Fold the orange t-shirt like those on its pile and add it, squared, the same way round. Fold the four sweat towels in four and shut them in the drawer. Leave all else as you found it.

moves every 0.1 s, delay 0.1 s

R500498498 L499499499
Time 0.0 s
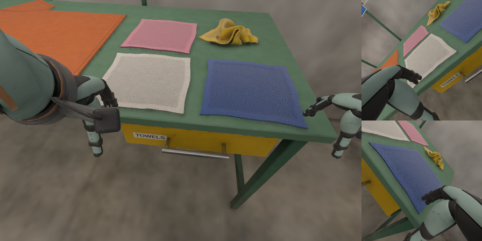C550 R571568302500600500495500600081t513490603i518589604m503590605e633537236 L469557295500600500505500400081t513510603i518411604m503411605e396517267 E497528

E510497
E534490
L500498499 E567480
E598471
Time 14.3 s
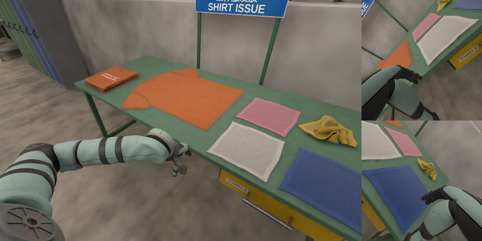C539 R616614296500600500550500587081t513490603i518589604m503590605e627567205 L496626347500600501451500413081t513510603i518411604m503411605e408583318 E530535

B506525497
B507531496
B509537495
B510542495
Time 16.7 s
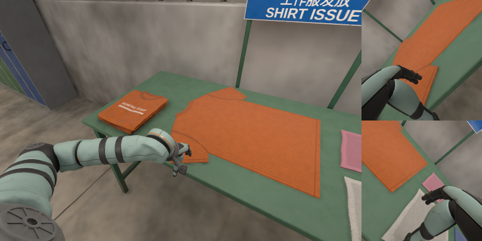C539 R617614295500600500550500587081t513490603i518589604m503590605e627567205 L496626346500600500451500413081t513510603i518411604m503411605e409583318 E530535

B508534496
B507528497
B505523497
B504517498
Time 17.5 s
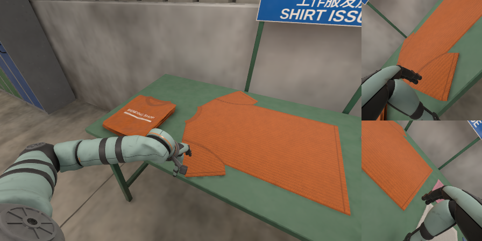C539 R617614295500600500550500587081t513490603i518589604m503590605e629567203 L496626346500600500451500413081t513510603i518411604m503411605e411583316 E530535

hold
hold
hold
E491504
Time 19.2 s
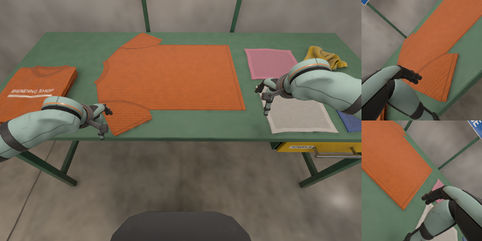C555 R567609348500600500499500600081t513490603i518589604m503590605e623562275 L437621332500600500501500400081t513510603i518411604m503411605e377578263 E500550

R498514515t500508501i500492501m500492500 L500507506t500492501i500508501m500508500
R497521522t500511501i500489501m500488500 L500511510t500489501i500511501m500512500
R496526527t500512500i500488500m500488500 L500514512t500488500i500512500m500512500
R496527529t500512500i500489500m500488500 L501515512t500488500i500511500m500512500
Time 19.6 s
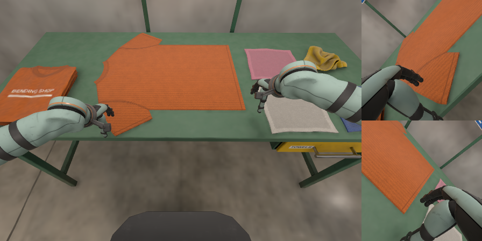C555 R566618358500600499499501600066t513500605i518578605m503579605e617569280 L437626336500600500501500400066t513500605i518422605m503421605e380581264 E500550

R496527528t500512500i500489500m500488500 L501514512t500488500i500511500m500512500
R496527528t500508500i500495500m500497500 L500514512t500492500i500505500m500503500
R496526527t500502500i500499500m500499500 L500514511500501500500t500498500i500501500m500501500
R497522523t500501500i500499500m500499500 L500512510t500499500i500501500m500501500
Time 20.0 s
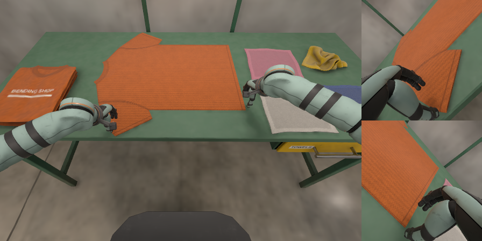C555 R564631371500600499499501600047t513510604i518569605m503571605e607576287 L437633342500600499500499400047t513490604i518431605m503429605e383585266 E500550

R498517517501501499500t500510499i500492499m500495499 L500508507t500490499i500508499m500505499
R499508509t500502500i500498500m500498500 L500503503t500499500i500502500m500502500
Rt500505500i500497500m500498500 Lt500495500i500503500m500502500
R500498499t500497500i500502500 L501498499t500503500i500498500
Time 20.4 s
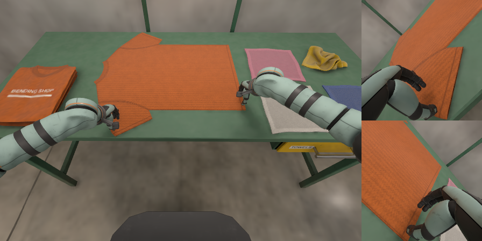C555 R563635375500600500500500600040t513514604i518566605m504568605e602579289 L437636344500600500500500400040t513486604i518434605m504432605e385586267 E500550

Ri500501500 Li500499500
hold
hold
R500503499 L500503499
R500507499 L500507499
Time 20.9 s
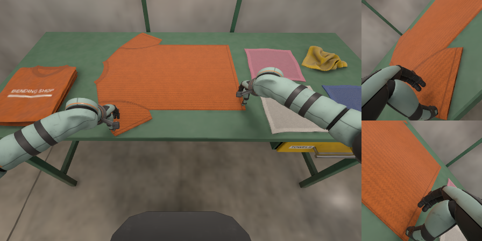C555 R563636376501600500500500600042t513512604i518567605m504567605e602579290 L437636344500600500500500400042t513488604i518433605m504433605e385587267 E500550

R500510499 L500510499
R500511499 L500511499
R500510499 L500510499
R501508499 L500508499
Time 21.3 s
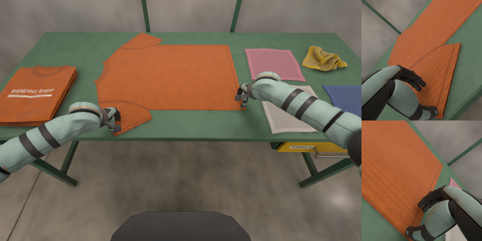C555 R563641376500600500500500600042t513512604i518567605m504567605e600582289 L437641344500600500500500400042t513488604i518433605m504433605e386589267 E500550

R500504499 L500504498
hold
hold
hold
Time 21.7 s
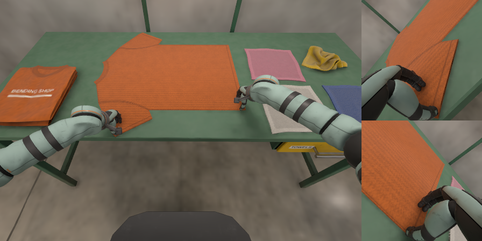C555 R563643376500600500500500600042t513512604i518567605m504567605e600582289 L437643344500600500500500400042t513488604i518433605m504433605e386590266 E500550

R500500498 L500500500
R500501499 L500501500
R500500499
hold
hold
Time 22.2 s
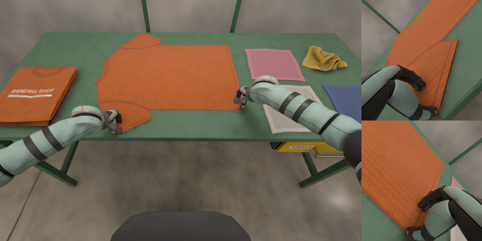C554 R563643376500600500500500600042t513512604i518567605m503567605e600583290 L437643344500600500500500400042t513488604i518433605m504433605e387590267 E500550

Rt500503500i500497500m500497500 Lt500497500i500503500m500502500
Rt500505500i500495500m500495500 Lt500495500i500505500m500505500
hold
Rt500504500i500495500m500495500 Lt500496500i500505500m500505500
Rt500504500i500495500m500495500 Lt500496500i500505500m500505500
Ri500495500 Lt500496500i500505500
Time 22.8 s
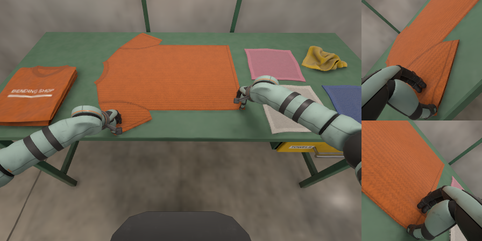C555 R563643376500600500500500600033t513517604i518562605m504562605e600583290 L437643344500600500500500400033t513484604i518438605m504438605e387590266 E500550

Rt500503500i500495500m500495500 Li500505500m500505500
Rt500504500i500495500m500496500 Lt500496500i500505500m500505500
Ri500495500m500496500 Lt500496500i500505500
Rt500504500i500495500m500496500 Lt500496500i500505500m500505500
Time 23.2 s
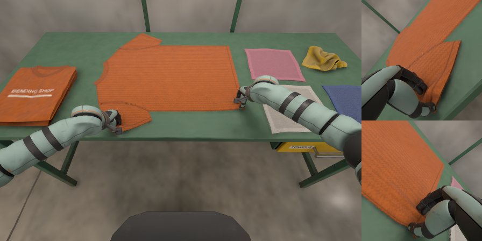C555 R563643376500600500500500600024t513520604i518557605m504557605e600583290 L437643344500600500500500400024t513480604i518443605m504443605e387590266 E500550

Rt500504500i500495500m500496500 Lt500496500i500505500m500505500
Rt500504500i500494500m500496500 Lt500496500i500506500m500505500
Rt500504500i500494500m500496500 Lt500496500i500506500m500505500
Rt499504500i500494500m500496500 Lt500496500i500506500m500505500
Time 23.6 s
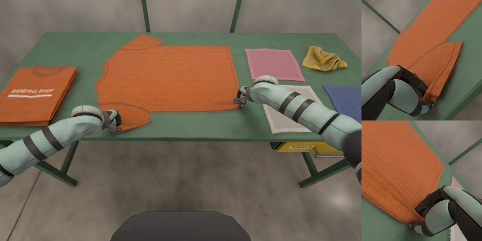C554 R563643376500600500500500600016t513524604i518551606m504553605e600583290 L437643344500600500500500400015t513476604i518449606m504448605e387590267 E500550

Rt499505500i500494500m500496500 Lt500496500i500506500m500505500
Rt500505500i500494500m500496500 Lt500495500i500507500m500505500
Rt500506500i500493499m500496500 Lt500495500i500507499m500505500
Rt500506499i500493498m500496500 Lt500495500i500507498m500505500
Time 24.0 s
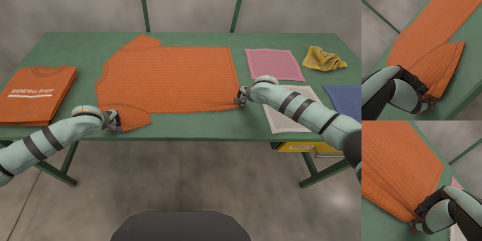C554 R563643376500600500500500600007t513527605i518546606m504548605e600583290 L437643344500600500500500400005t513472605i518455606m504454605e387590267 E500550

Rt500507499i500493498m500495500 Lt500494500i500506498m500505500
Rt500507499m500495500 Lt500493500m500506500
Rt500502499i500499499m500495500 Lt500496499i499502499m500502499
Rm500494499 Lt501484494i498509496m500505497
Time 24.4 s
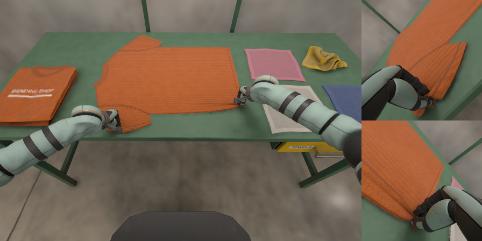C554 R563643376500600500500500600002t513529605i518543606m503544606e600583290 L437643345500600500500500400000t513471606i519457606m503458606e387590267 E500550

Rm500494499 Lt503473488i497517492m501509494
Rt501516496i499491497m500497498 Lt504466483i497522489m501512494
Rt502527490i498485493m501494496
Rt504535484i497480489m501492494 Lm499512494
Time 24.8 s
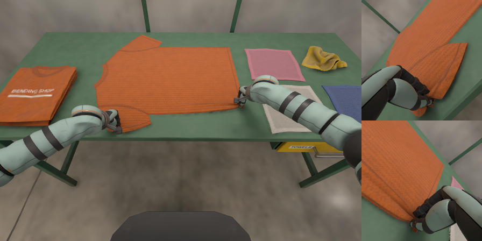C554 R563643376500600500500500600001t513528605i518541605m503541606e600583290 L437643344500600500500500400000t513470605i518458605m505458606e387590267 E500550

Rm501490494
hold
hold
hold
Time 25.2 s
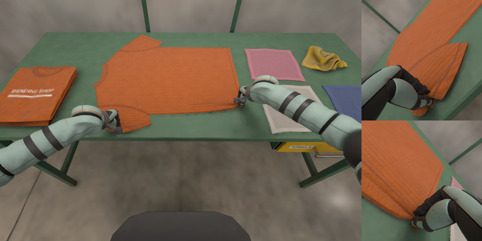C554 R563643376500600500500500600000t513529605i518542605m502542605e600583290 L437643345500600500500500400000t513470606i518459605m504459606e387590267 E500550

R501496498 L500497497
R501491496 L500492496
R500487493 L500486493
R500484490 L500484490
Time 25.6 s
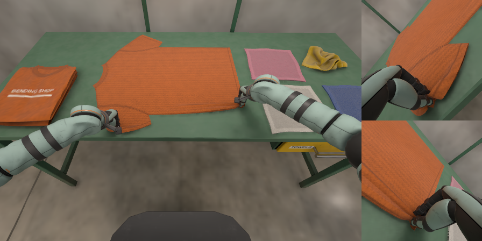C555 R563641375500600500500500600000t513529605i518542605m502542605e602581288 L437641343500600500500500400000t513470606i518459605m504459606e385589265 E500550

R500484487 L501485486
R500487484 L500488484
R500491483 L500491483
R501494483 L500493483
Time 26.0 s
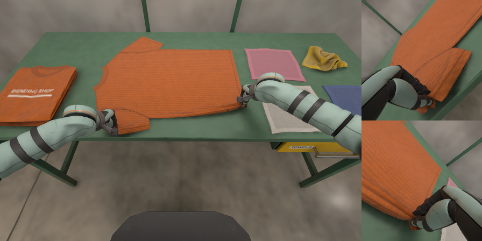C555 R563635369501600500500500600000t513530605i518542605m502542605e607580285 L437636337500600500500500400000t513470606i518459605m504459606e382586262 E500550

R500495485e509495494 L500496485
R500497488 L500498488
R500499493 L500498493
R500499497
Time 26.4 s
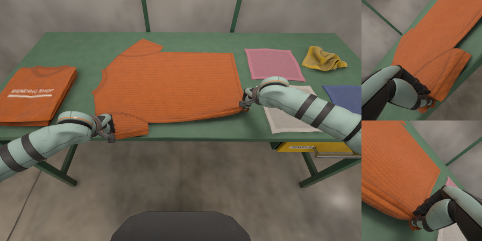C555 R563634363501600500500500600000t513530605i518542605m502542605e610579283 L437634332500600500500500400000t513470606i518459605m504459606e380586260 E500550

hold
hold
hold
hold
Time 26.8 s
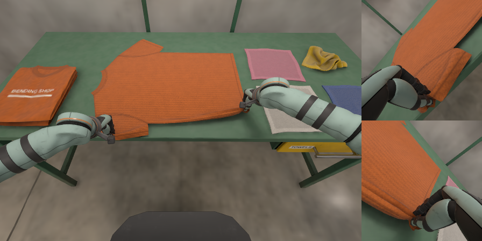C555 R563634363500600500500500600000t513530605i518542605m502542605e610578283 L437635332500600500500500400000t513470606i518459605m504459606e380586260 E500550

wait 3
R500499494 L500498493
R500499488499500500500 L500498487
R500498482 L500498481499500500500
R500499478498500500500 L500499477498500500500
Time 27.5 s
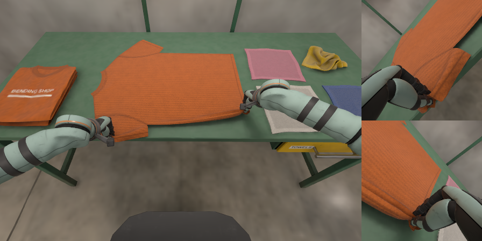C555 R563634360500600499500501600000t513530605i518542605m502542605e612578280 L437634328500600500500500400000t513470606i518459605m504459606e379585256 E500550

R500500475 L500499475498500500500
R500499475498500500500 L500499474498500500500e493494490
R500500475497500500500 L500499474498500500500
R500500475 L500499474497500500500
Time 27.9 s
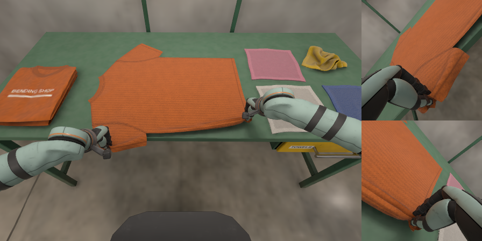C555 R563635349500600497500503600000t513529605i518542605m502542605e617578275 L437634317500600497500497400000t513470606i518459605m504459606e376583251 E500550

R499500474498500500500 L500498474
R500500474497500500500 L500498473498500500500
R500499476 L500499474498500500500
R500499478498500500500 L500499477498500500500
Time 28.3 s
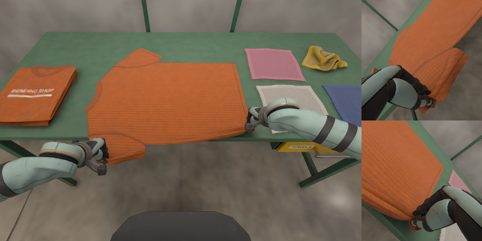C555 R563635338501600493500507600000t513529605i518542605m502542605e621577270 L437634306500600494500494400000t513470606i518459605m504460606e373581245 E500550

R500499482 L500499481498500500500
R500500486 L500499486
R500499492499500500500 L500499492499500500500
hold
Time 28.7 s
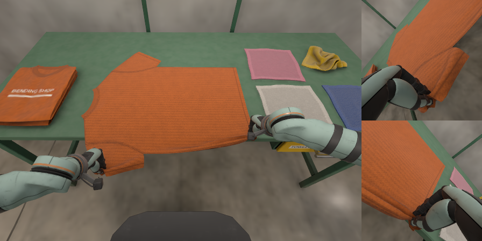C554 R563635331500600492500508600000t513529605i518542605m502542605e622576268 L437634299500600492500492400000t513470606i518459605m504460606e372580242 E500550

hold
hold
hold
hold
